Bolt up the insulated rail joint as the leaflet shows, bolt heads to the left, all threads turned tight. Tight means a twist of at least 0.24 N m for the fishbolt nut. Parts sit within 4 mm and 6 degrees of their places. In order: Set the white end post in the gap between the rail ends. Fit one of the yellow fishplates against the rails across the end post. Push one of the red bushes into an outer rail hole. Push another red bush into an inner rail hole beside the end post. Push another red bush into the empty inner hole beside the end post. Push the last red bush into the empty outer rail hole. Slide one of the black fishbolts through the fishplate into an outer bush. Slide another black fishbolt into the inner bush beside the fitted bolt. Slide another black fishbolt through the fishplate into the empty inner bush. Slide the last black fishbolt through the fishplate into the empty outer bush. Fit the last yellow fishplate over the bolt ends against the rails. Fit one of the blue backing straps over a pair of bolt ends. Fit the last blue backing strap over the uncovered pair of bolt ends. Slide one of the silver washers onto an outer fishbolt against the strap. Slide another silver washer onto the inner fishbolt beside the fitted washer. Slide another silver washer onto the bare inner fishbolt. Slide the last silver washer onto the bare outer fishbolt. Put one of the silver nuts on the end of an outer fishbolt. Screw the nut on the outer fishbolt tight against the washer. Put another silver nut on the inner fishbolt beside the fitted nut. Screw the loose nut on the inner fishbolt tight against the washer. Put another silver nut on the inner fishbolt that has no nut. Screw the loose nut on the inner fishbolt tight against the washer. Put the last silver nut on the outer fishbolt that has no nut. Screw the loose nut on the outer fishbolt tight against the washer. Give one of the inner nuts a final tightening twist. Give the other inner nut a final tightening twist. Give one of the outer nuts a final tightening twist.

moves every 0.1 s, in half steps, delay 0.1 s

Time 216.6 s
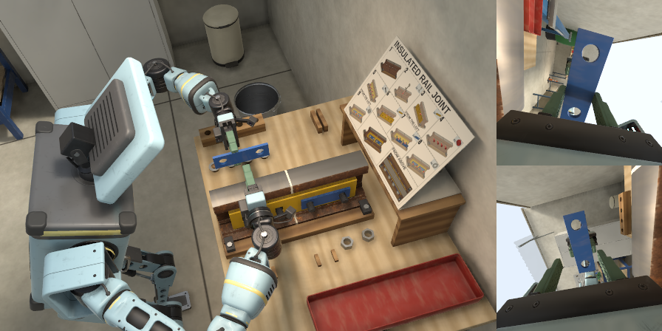C552 R473748430477500597500600499066e449747309 L462749444523500403500400500050e391749548

R498584501 L510570460
R497554500 L506540468
hold
hold
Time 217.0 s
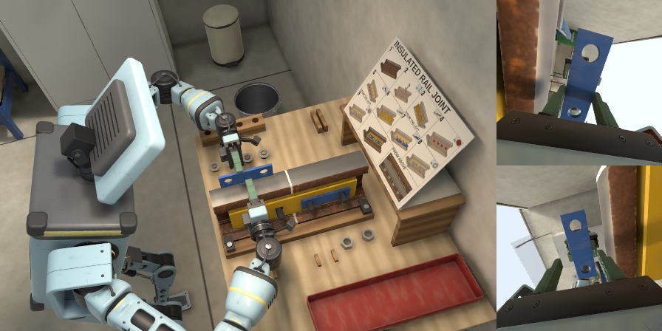C552 R472762430477500597500600500066e448757310 L464762438523500403500400500050e394760544

hold
hold
hold
R501502526
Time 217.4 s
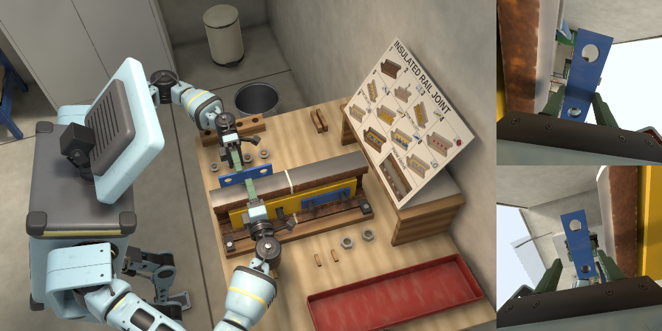C552 R472762430477500597500600500066e448757310 L464762439523500403500400500050e393760544

R501504552
R499504554
R497502540
R494500529
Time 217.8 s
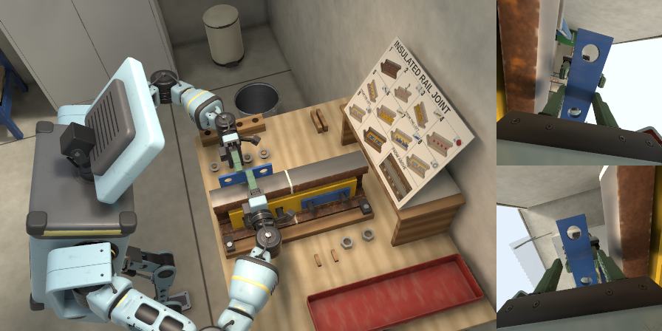C552 R473763440477500597500600500066e451758316 L464762439523500403500400500050e393760544

R491500524
R495500515
hold
hold
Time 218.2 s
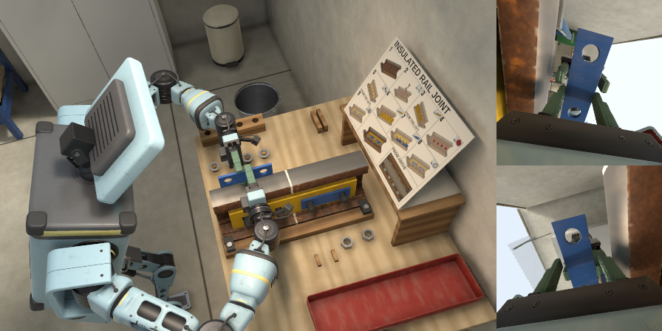C552 R471763444477500597500600500066e453759320 L464762439523500403500400500050e393760544

R500498497500500500469 L499498498
hold
hold
hold
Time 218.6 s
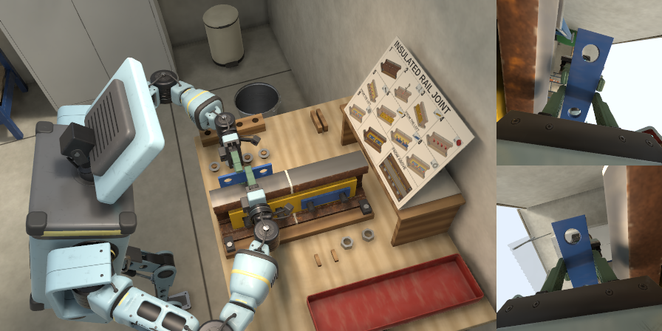C552 R471763444477501597500600499050e453759320 L464762438523500403500400500050e393760544

hold
hold
L500500500500500500522
hold
R500498500
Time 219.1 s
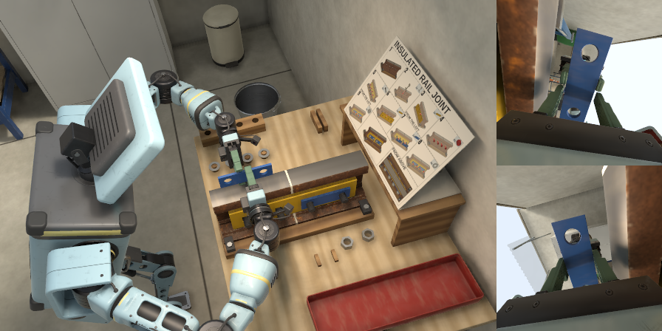C552 R471763444477501597500600499050e453759320 L464762438523500403500400500065e394760544

hold
R509498476e494492484 L496500514
R524500434499500498500 L489500542
R536516407496500498500 L489502557505502490524
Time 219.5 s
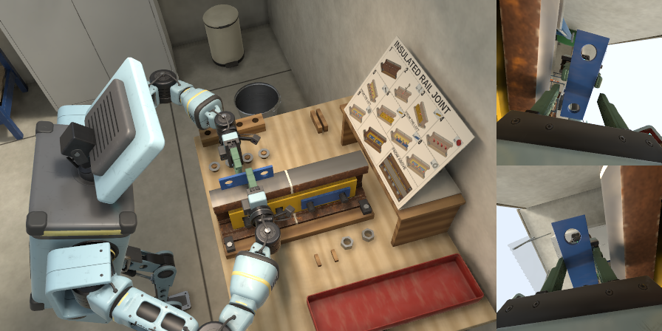C552 R473763440477501597500600499050e452758319 L463762441523500403500400500072e393760545

R537544415493500498500 L496506556513506475500
R534576436490500498500 L505510551519508464521
R527598455490500498500 L508514546521510457500
R521610466492500499500 L507522539521512455500e501494502
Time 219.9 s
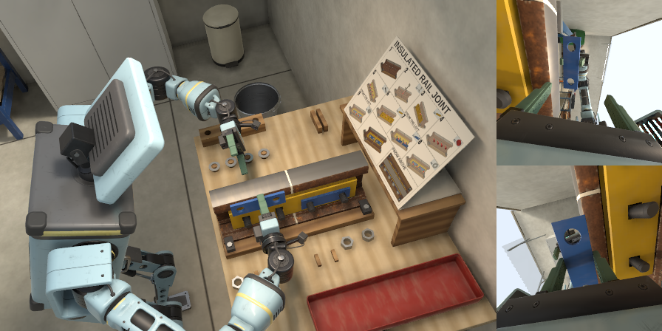C552 R480775423477508597502600493050e447758309 L463763453519505402480403491100e387759548

R518610469490500498500e495530507 L505532530523512456500e504498499
R511598482492500499500e499528514 L504542523524510455500
R502578509e504530523 L503550516524510455500
R496554520 L502552514523512456500
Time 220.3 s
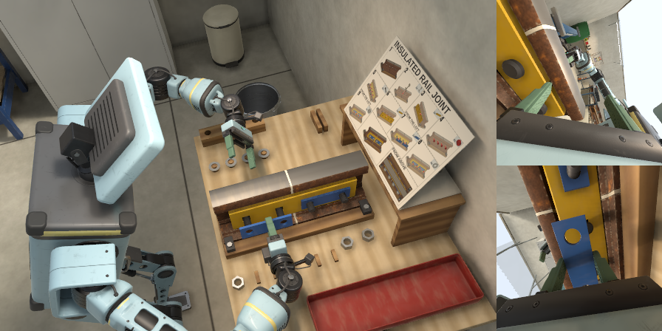C552 R484798418477514596503599487050e446765311 L464771459515516402447418478100e387759548

R498520513 L503552516523512456500
R500500503 L503550516523510453500
L503552516523510453500
R499498498500500500500 L503552516523510456500
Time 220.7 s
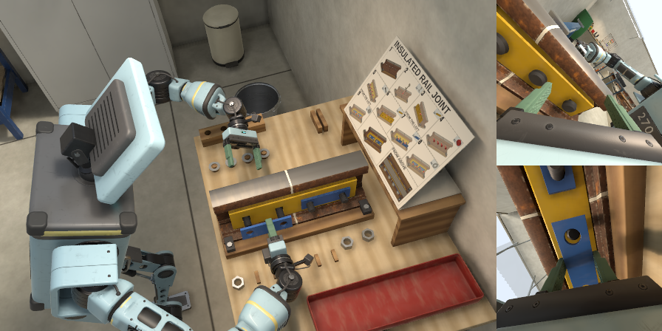C552 R483802420477514596503599486050e447769314 L465783462514528405420446472100e387762548

L505552514523512456500
L505552514524512455500
L506552516524510455500e493508501
L507554502520508462500e499510496
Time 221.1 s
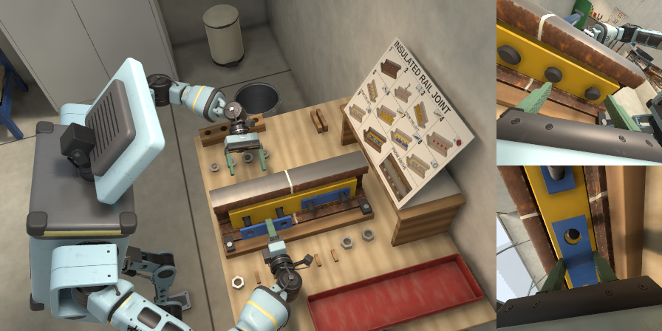C552 R483802420477514596503599486050e447769314 L466794466518538409405481474100e386766547

L510558478513506475500
L509548471507504486500
R500500500 L504524483
L502504496
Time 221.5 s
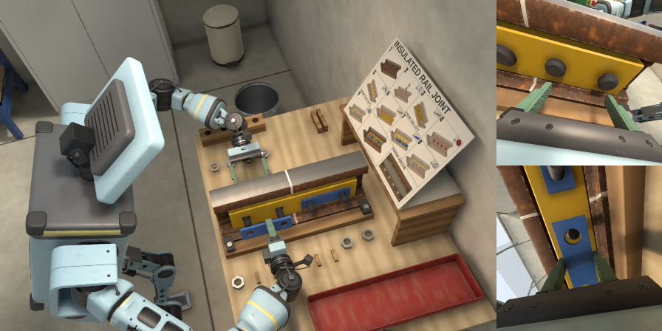C552 R483803420477514596503599486050e447769314 L468805462521542412403500477100e388770545

hold
hold
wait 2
R500496500
hold
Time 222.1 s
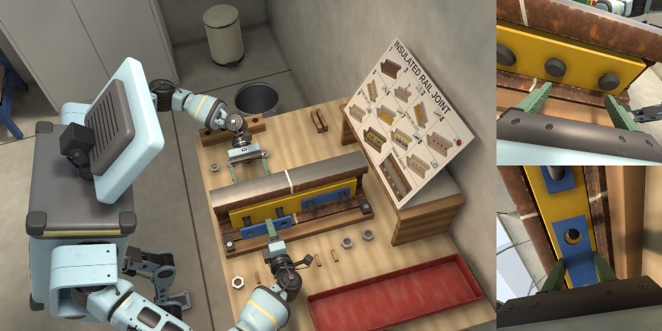C552 R483803420477514596503599486050e447769314 L468805462521542412403500477100e388770544

hold
hold
R497500508500500500500 L504498486
R496502517497498500500 L506498473
R494502521 L506500471
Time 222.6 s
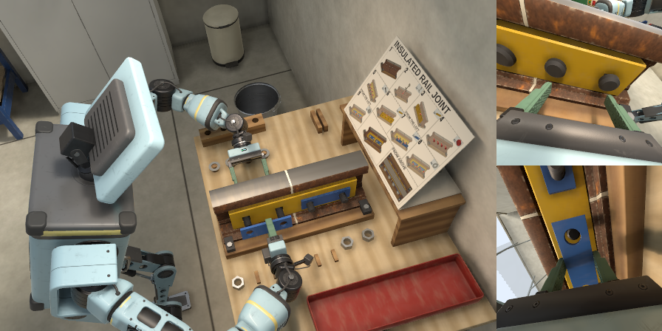C552 R483802421477514596503599486050e447769314 L469804461521542412403500477100e388770544

R496500517 L506500476
R495498510 L504500480
L502500485
L502500490
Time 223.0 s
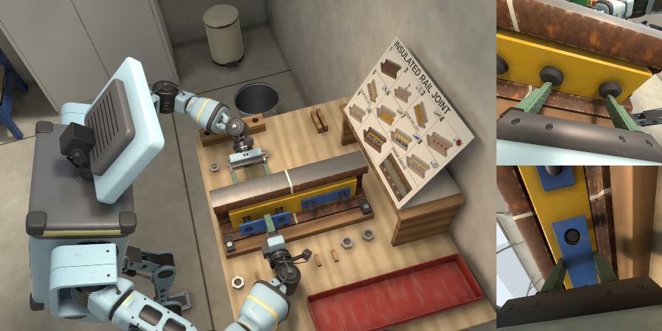C552 R482803424476516596504599485050e448769316 L470804456521542412403500477100e391771542

hold
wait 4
R500498497
hold
hold
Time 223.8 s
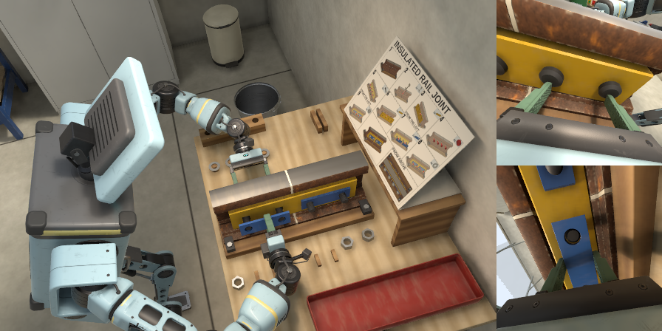C552 R482803424476516596504599485050e448769316 L470804456521542412403500477100e392771542

hold
R496500514508500503500
R494500529517500504500
R490498538520500504500
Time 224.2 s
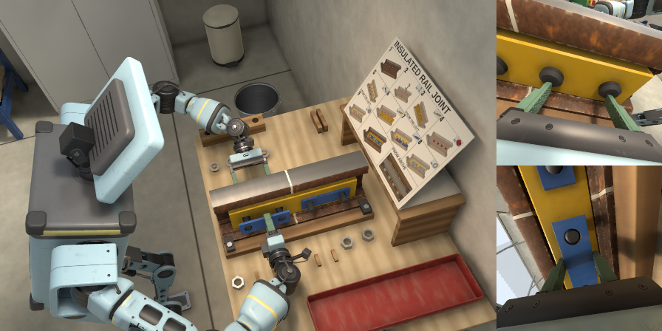C552 R481803426476512596503599488050e448770317 L470804456521542412403500477100e392770542

R491498532517502504500
R493498519511502504500
R497498505504500502513 L496498495502500499500
L481494527510508496500
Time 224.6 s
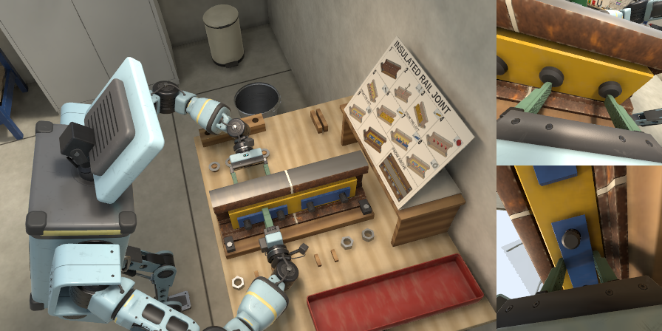C552 R480803432477501597500600499050e447777322 L470804456521542412403500477100e392770542

R498498504 L462492563520516496494
L451494572530524492500
L447500555536530490494
L450500543540534489500
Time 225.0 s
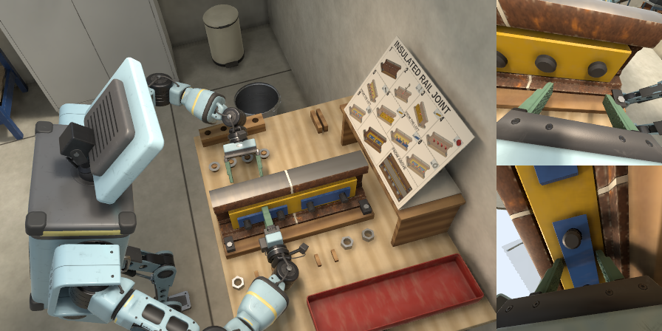C552 R480803432476501597500600499062e447777322 L462803467512557418401508491088e387765547

R500498500 L450500543540534489494e496452514
R503490479499500496500 L449500545540534489500
R506478458501500489500 L449500548542534490494
R498458464506500473500 L452498545542534490500
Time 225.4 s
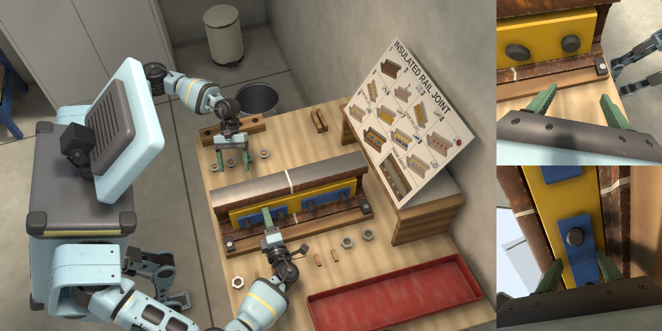C552 R481801429476502597503600499063e447776321 L451804477500578438403515520076e385755550

R488432486511500458497 L452496545540534489494
R480424499513500451500 L453496546540534489500
R479426503513500451500 L453498549539532490494
R481428503512500453500e498474480 L454498548539532490500
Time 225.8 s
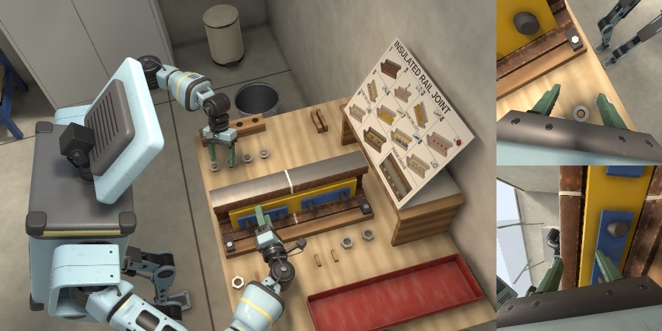C552 R478787426476501597533594507061e445772313 L441803487495594466413513548064e382749553

R481426503512500453500 L456498547542532490496
R483430502513500451500 L460510543539530490500
R480438502513500451500 L466520537533526492500
R479448503513500451500 L479516524519516497500
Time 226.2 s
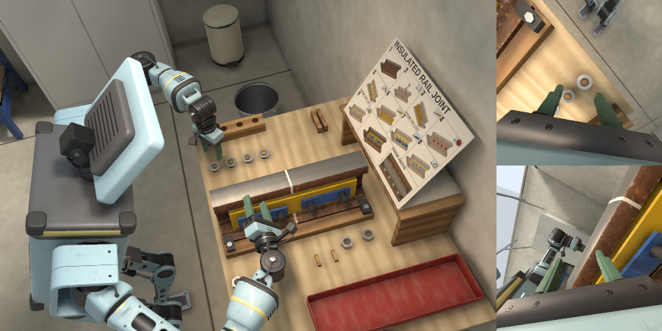C552 R474772427477501597565575515061e444767309 L432804497499600495428503569059e377746555

R479458503512500453500
R479470503512500453500
R477480504513500451500 L500500497500500500500
R476488503513500451500
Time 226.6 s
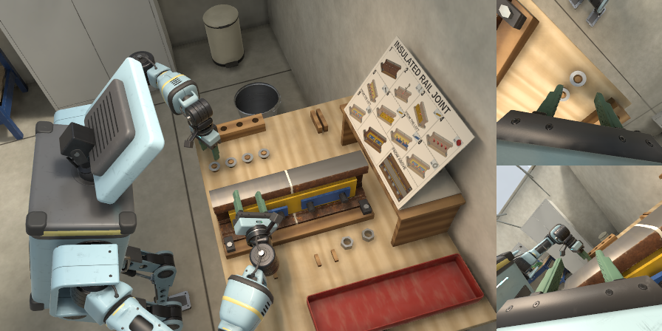C552 R469763427477501597587545520061e443767307 L430806499500600500431500572059e376746555

R474492504512500453500e493508495
R474496504512500453500e493508495
R477498504511500455500e493512498
R486498502508500472500
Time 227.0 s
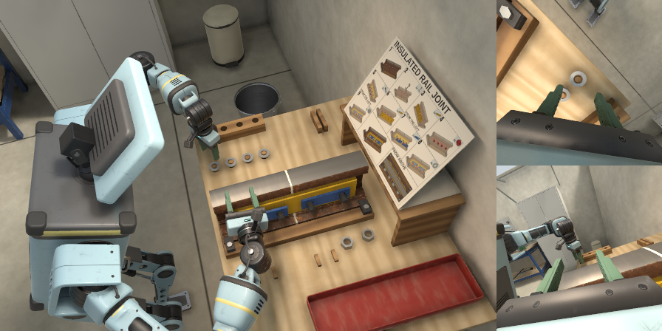C552 R464762428477500597597509523061e442769306 L430806499500600500431500572059e376746555

hold
hold
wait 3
R500502503
hold
